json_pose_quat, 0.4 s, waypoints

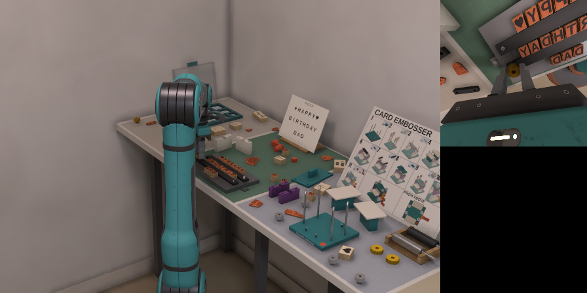R 529 268 846, 0 -1 -100, -57 -82 1, 25. Camera -1311 -1061 1904, 75 51 -41, 56 -83 0
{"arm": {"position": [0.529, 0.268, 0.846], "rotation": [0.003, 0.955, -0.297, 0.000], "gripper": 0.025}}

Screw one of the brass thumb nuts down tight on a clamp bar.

{"arm": {"rotation": [-0.001, 0.727, -0.687, 0.001], "gripper": 0.000}}
